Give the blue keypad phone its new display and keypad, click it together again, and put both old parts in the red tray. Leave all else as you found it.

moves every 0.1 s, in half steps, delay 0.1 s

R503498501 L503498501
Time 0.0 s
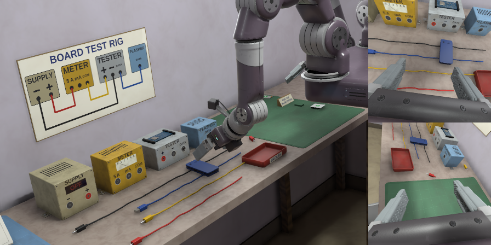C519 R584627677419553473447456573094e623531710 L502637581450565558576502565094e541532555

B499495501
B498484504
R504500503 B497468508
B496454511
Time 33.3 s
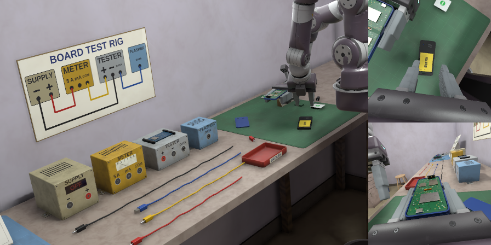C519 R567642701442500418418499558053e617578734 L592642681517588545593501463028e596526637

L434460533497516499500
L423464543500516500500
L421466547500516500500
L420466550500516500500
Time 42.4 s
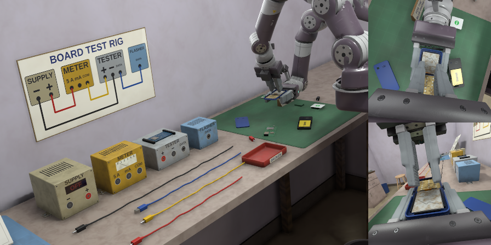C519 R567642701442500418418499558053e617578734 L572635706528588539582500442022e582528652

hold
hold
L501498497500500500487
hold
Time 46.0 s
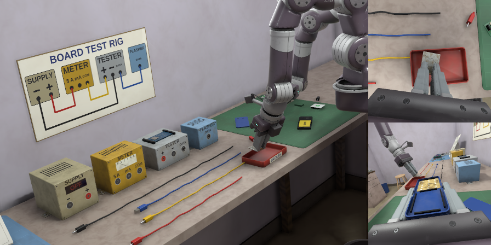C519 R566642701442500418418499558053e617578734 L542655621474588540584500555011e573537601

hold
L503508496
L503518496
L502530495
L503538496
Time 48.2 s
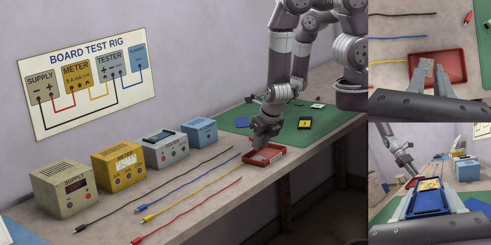C519 R567642701442500418418499558053e617578734 L542656623475588541586500551022e573538602

L502458592500538500540
L502460597502540499540
L502462597502540499513
R501498497 L502462597503540501500
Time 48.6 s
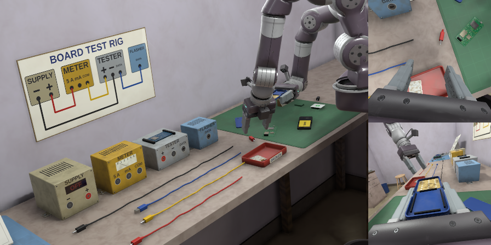C519 R566642701442500418418499558053e617578734 L542647640486588545596500529064e572530613

R501498488503500496500 L502462597503540501500
R497500474505498493500 L502462597502540499500
R493502449511496487500e476464472 L503462594502540499500e492494532
R489504424516496480500 L501462595502540499500
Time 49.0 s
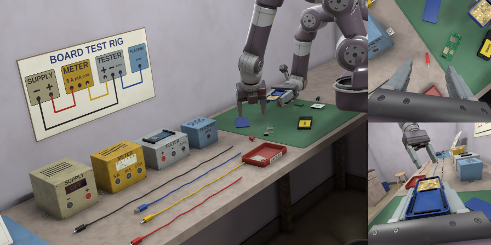C519 R566642697443504418418501557053e617576732 L541639662501588547600500498068e571526624

R486504406521494475500 L501460595502540499500
R485506397524494473500 L502462592503540501500
R484506395526494472500 L502462592503540501500
R486504394525494471500 L502462592500540500500
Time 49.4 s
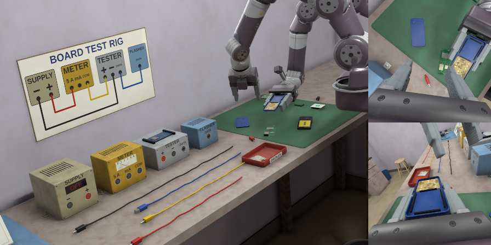C519 R562643680447523418417506555053e610564719 L541632679513588545596500473068e571526633

R486504394525492471500 L502464588500538500500
R484504395525492471500 L501468579502532499500
R485504397525494471500 L501476556503524501500
R487504396525494471500 L501484536503516501500
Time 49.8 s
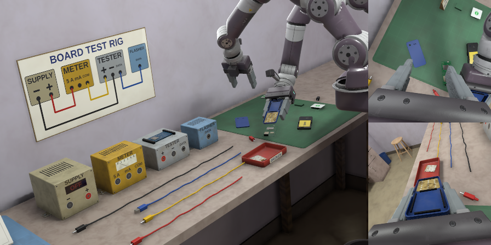C519 R558645658459547422416514553053e606553699 L541625697524588540586500449068e570529643

R487504396523494472500 L502490517
R487506400524494473500
R491514419520496478500
R494524442515498485500
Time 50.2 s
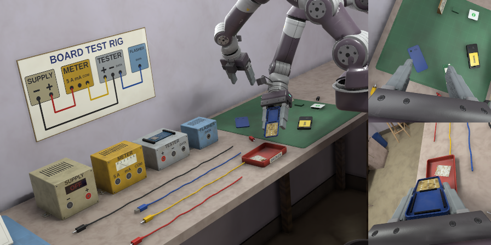C519 R555646634476569432418523553053e605548680 L541623702527588539582500443068e570531646

R497528470507498492500
R501524488
R503514501
hold
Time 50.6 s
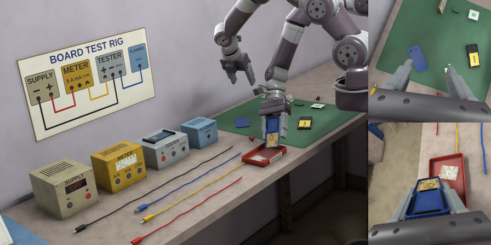C519 R554652628480573435419525553053e603552673 L541623702527588539582500443068e570531646

hold
hold
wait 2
L504498503
hold
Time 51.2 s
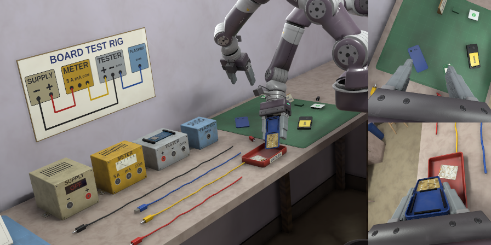C519 R554652629480573435419525553053e603553673 L541623702527588539582500443068e570531646

L504498503
hold
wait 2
R502498499494526476500
R502498499486552453500
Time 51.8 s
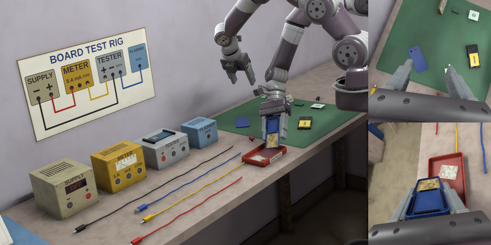C519 R554652629480573435419525553053e603553673 L541623702527588539582500443068e570531646

R503500501483568439500
R503498501483574434500
R503498501482578433500
R503498501482576433500
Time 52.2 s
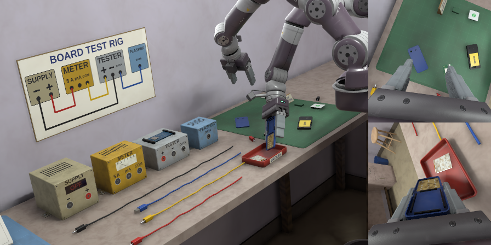C519 R554652629481573435465557574053e602552673 L541623702527588539582500443068e570531646

R503498501483568439500
R502498499485560447500
R502498499486554453500
R503498501489548458500
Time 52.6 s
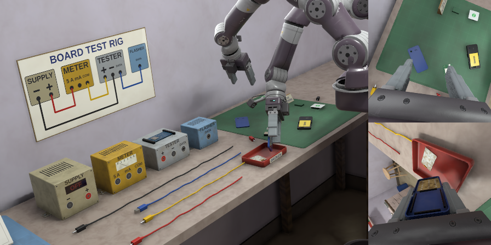C519 R554652629480573435531568567053e601552673 L541623702527588539582500443068e570531646

R503498501489542463500
R504498500491538466500
R503498501492532472500
R502498499493524479500
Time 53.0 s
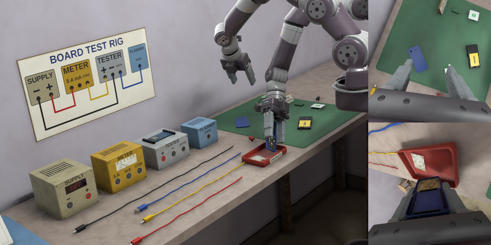C519 R554652629480573435567559546053e601552672 L541623702527588539582500443068e570531646

R502498499495514487500
R503498501
hold
hold
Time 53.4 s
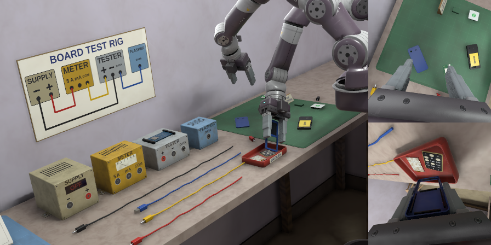C519 R554652628481573435578552535053e601552673 L541623702527588539582500443068e570531646

hold
R503498501508470528500
R503498501516440555500
R502498499518426567500
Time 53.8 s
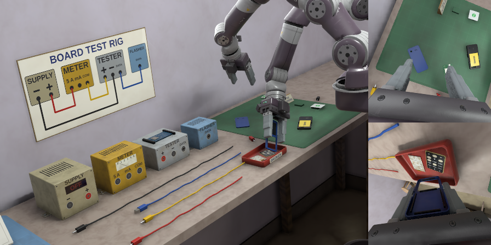C519 R554652629480573435565560548053e601552673 L541623702527588539582500443068e570531646

R502498499519424569500
R503498501519424569500
R503498501519424569500
R503496501518424567500
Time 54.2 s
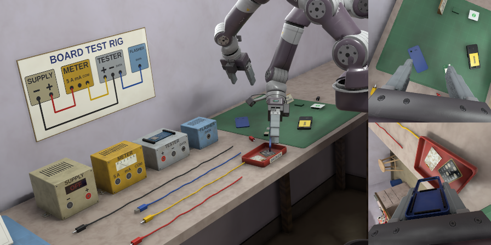C519 R554652628480573435506567574053e602552673 L541623702527588539582500443068e570531646

R503498501518424567500
R503498501518424567500
R503496501517428566500
R503488501511454542500
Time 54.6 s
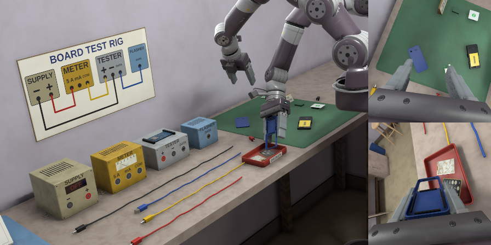C519 R554652629480573435431537562053e603553673 L541623702527588539582500443068e570531646

R503478505503482519500
R507474526496498509500e502476521 Le498502501
R509472550489504513500
R513480575482506521500
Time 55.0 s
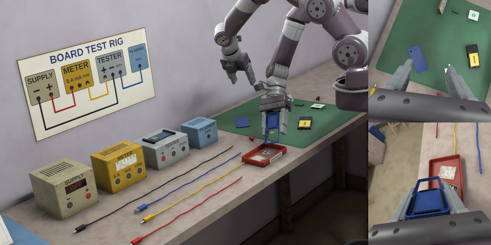C519 R554648632478571433419524553053e604550675 L541623702527588539582500443068e570531646

R518488593477506526500
R518492601477506528500
R519492603475506529500
R519490603475506529500 L510500497
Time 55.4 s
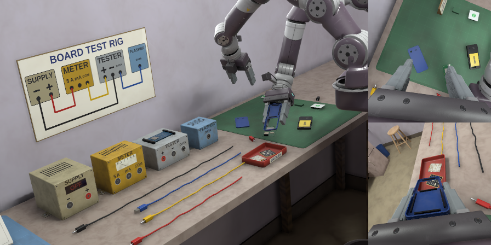C519 R557646651463554425417517553053e605550690 L541623702527588539582500443068e570531646

R519490603477506528500 L522502495
R518490601477506528500 L543506491
R519490603475506529500 L561508487
R522492604475506529500 L577512483
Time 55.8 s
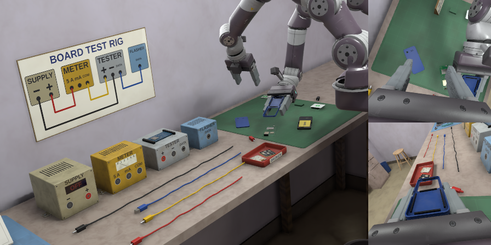C519 R561644671452535420417509554053e608559710 L545624701527588540582501443068e572529645

R521492602476506527500 L585516481
R519492594477506526500 L575520483
R518492584481506524500 L558524485
R513494561486504517500 L533522489
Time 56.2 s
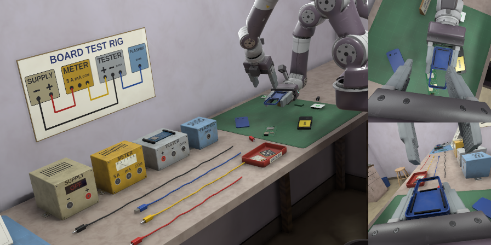C519 R565642694443508418418501557053e614571728 L562628698526588540582501443068e579525644

R508496536491502509500 L513518495
R503498514496500505500 L504510498
hold
hold
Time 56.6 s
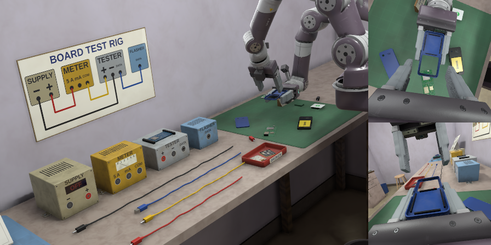C519 R567642701442500419419499558053e617577734 L565632697527588539582500443068e580526645

hold
R502498499
hold
L499498498
R499498498
hold
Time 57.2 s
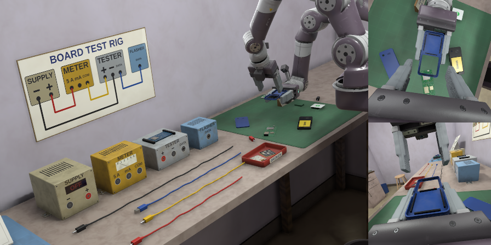C519 R567642701442500419419499558053e617578734 L565632697527588539582500443068e580526645

hold
hold
L504512503
L508524507499502498500
L508530507
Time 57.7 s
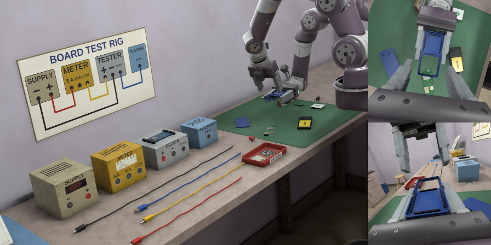C519 R567642701442500419419499558053e617578734 L565633697527588539582500443068e580526645

L505526504
L502516499
L501504497
Le495492507
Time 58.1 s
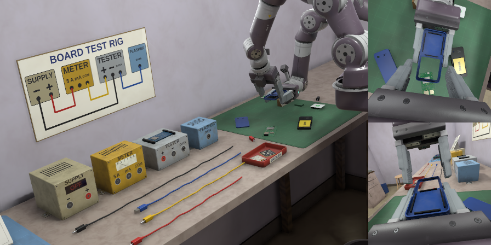C519 R567642701442500419419499558053e617578734 L566638698528588538581499442068e578530648

L502498499500500500460
L502500499500500500460
L502498499500500500460
L502498499501500502490
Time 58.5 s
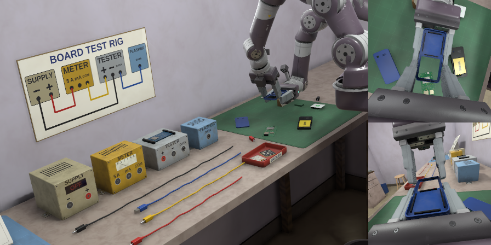C519 R567642701442500419419499558053e617578734 L566638698528588538581499442049e577530649

L502498499501500502490
L502498499500500500490
hold
hold
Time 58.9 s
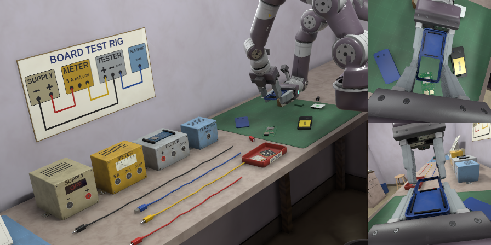C519 R567642701442500419419499558053e617578734 L566638698528588538581499442049e577529649

hold
hold
R502498499500500500521
hold
hold
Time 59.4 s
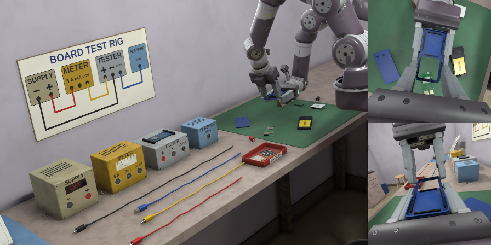C519 R567642701442500419419499558055e617578734 L566638698528588538581499442049e577529649

hold
R504500503 L501498497
R511498512
R523498531
R538498550
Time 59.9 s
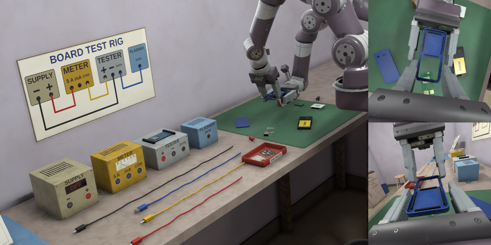C519 R567642703442500419419499558074e618578735 L566638698528588539582499442049e577529648

R549498567
R558498578
R548498565500500500486
R528500535501504497500
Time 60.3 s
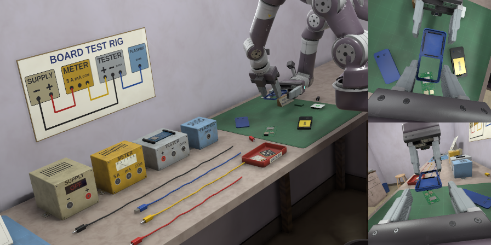C519 R577642716442500419419499558074e627579743 L566638698528588539582499442049e577529648

R512500510502510490500
R511502503502518483500
R516506505502524478500 L501494497
R521508509503528476500 L502484499501498502500
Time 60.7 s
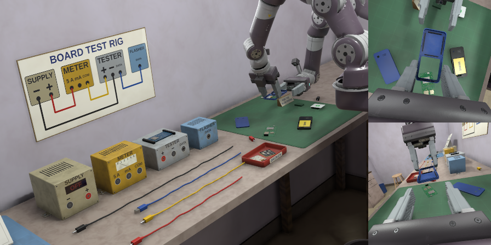C519 R581643721436505423424504564060e632576746 L566638698528588538581499442049e577529648

R521508509505530475500 L500486509500490500500
R521506509505530475500e522454504 L498498522500480500500e504498503
R521508509505530475500 L497516533500472500500
R522508511504530473500 L498528542501464502500
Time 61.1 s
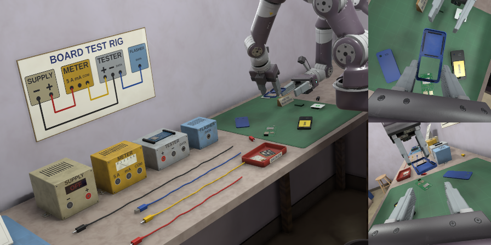C519 R586644723423518439441514579060e637567747 L566637700525588540585499448049e579529649

R522508511504530473500 L499534544501460502500
R524508512502530474500 L499534544501460502500
R526508511503530476500 L497534545502460499500
R524508510505530475500 L496534543502460499500
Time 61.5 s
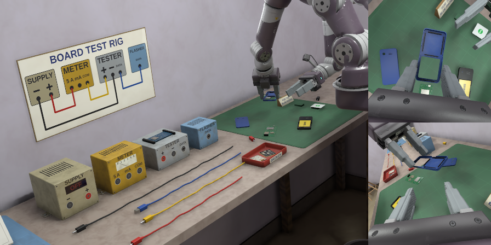C519 R590646726416535458464522591060e642558745 L565643710513588545596500472049e581533655

R524508510504530473500 L496534543501458502500
R526508511504530473500 L496532543501458502500
R528508510504530473500 L498536535501464502500
R528508510504530473500 L498542526501476502500
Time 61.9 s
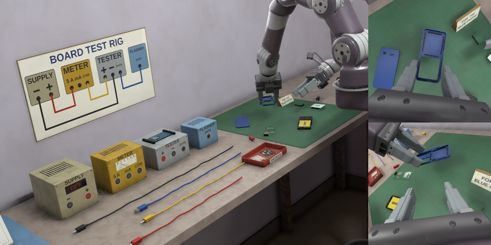C519 R595648729417551478489524596060e644551741 L564651719500588547600499501049e584540661

R526508511505530475500e500468462 L499548514502486499500e504530512
R528508510505530475500 L498552505502494499500
R528508510504530473500 L500546500
R530508509504530473500e495470453 L501534497e498524501
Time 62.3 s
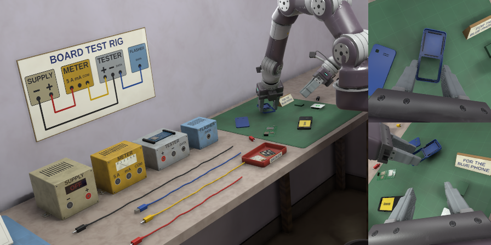C519 R601650731425566497515521597060e645544734 L564661723494588547599499514049e585550666

R531508511504530473500 L501518497
R531506511504530473500
R531504511504530473500
R531506511505532475500
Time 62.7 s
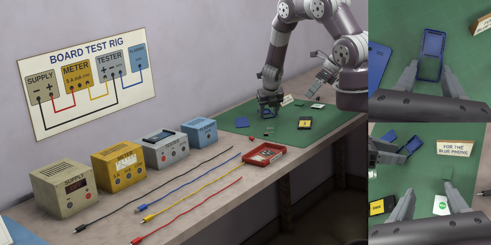C519 R608652734439578513539515591060e643538725 L564666723494588547599499513049e584554666

R532506510505530475500
R530504509503528476500
R522504507499520482500
R511508503499512489500
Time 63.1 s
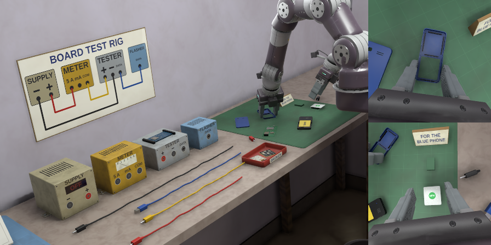C519 R614654736456586525557506582060e647536711 L564666723494588547599499513049e584554666

R505510504
R501504502499502498500
hold
hold
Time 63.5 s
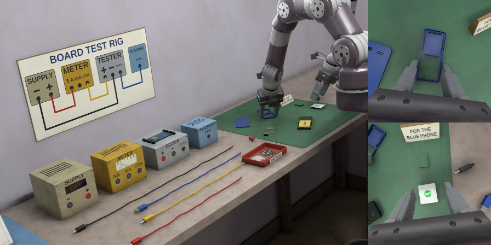C519 R616656737464589527564502577060e651538706 L564666723494588547599499513049e584554666

hold
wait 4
L500502500500500500513
hold
hold
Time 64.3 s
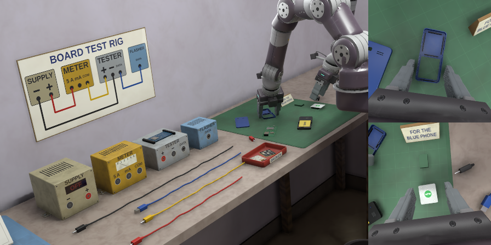C519 R616655737464589527564502577060e651538706 L564666723494588547599499513062e584554666

hold
R501494497 L500492500
R501484497 L499480498
R501478497499500503500 L498464492
R501476493494500506500 L494450480501504502500
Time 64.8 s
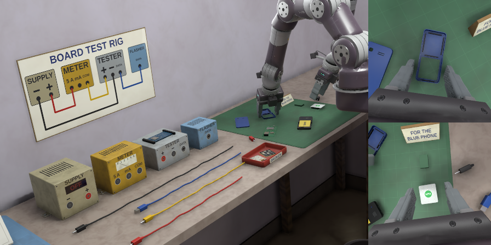C519 R616654737464589527564502577060e652537706 L564665723494588547599499514062e584553666

R498486488490500507500 L483450459500512500500
R498504483490500507500 L468464436498520501500
R499516485497500504500e482510517 L457484416497524499466
R502514492509500495500e493514488 L453494405497528499500
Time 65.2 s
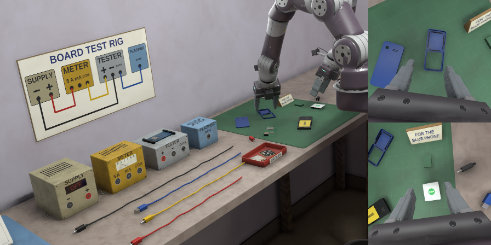C519 R616652735460589523564509576060e652535708 L560656716497588547600500506062e581544661

R503508496511500492500e507514471 L452500398498530501500e463492472
L450500395498530501500
L452498398497528499500
L457502407497526499500
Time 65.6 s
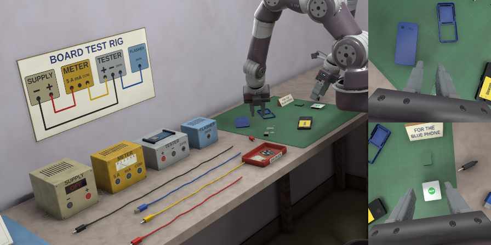C519 R615654734463589527564504577060e652537705 L550655696506589546599500486028e569541650

L467506429498520501500
R503500501 L481508456498512501500
R504500500502500499500 L491508480498506501500
L498504492
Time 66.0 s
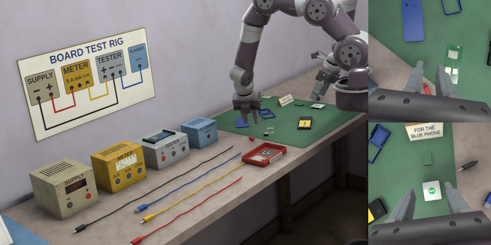C519 R615654734463589527564504577060e652537705 L543656681513589544596500472028e561541641

R502498499
L502498499
hold
R498504501
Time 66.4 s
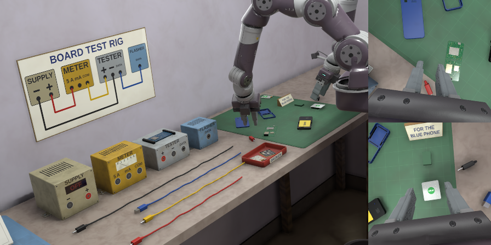C519 R616655734463589527564503577060e652537704 L542656680513589543596500471028e561542641

R496512505
R492524506
R493532508
R496532505
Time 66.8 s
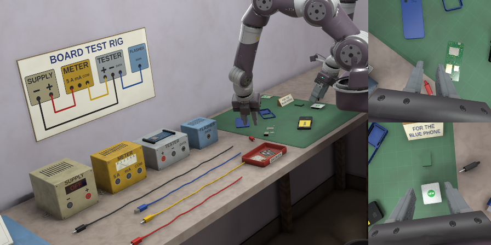C519 R614658735464589527564503577060e650540706 L542656680513589543596500471028e561542641

R499526503500500500500
R500516500
hold
R502500499500500500500
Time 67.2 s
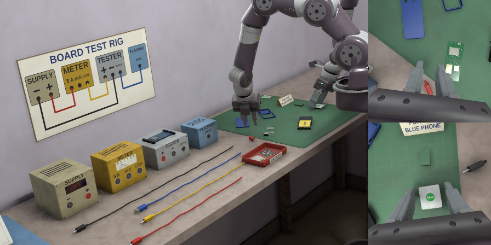C519 R614663736464589527564503577060e649545707 L542656680513589543596500471028e561542641

hold
R502498499500500500480
hold
hold
hold
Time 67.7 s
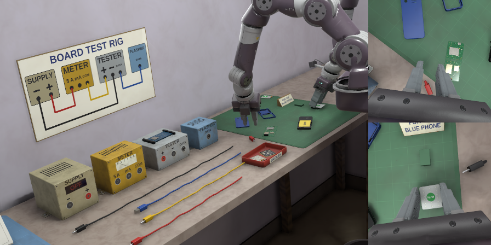C519 R614663736464589527564503577042e649545707 L542656680513589543596500471028e561542641

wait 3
R502490499
R499478498
R497462499498502496500e518472479
R495456496495504491500e514464479
R489466492489506488500e501472486
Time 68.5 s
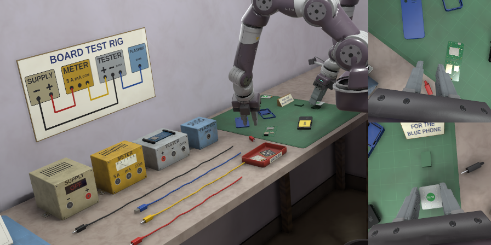C519 R613659736465590527564503576042e650542705 L542656680513589543596500471028e561542641

R480482488483508482500e489488492
R476494490481510478500e459488513 Le507506496
R474496489483514477500
R462500489489518483500
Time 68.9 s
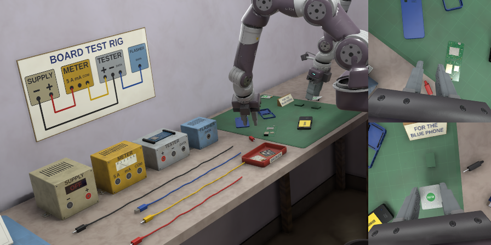C519 R610655734477596519569503572042e648538704 L542656680513589543596500471028e561542641

R446500488496524493500
R432500487504528500500e451514490 Le502500499
R424498489512530505500e456522481 Le500502500
R419498489515532508500
